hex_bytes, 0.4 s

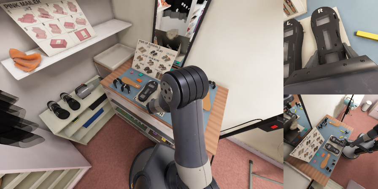R 155 671 403, 39 73 56, 82 0 -57, 79. Base. Camera 707, 0 81 59, 100 0 0

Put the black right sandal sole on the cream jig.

8018008007F87E27FB263800800800
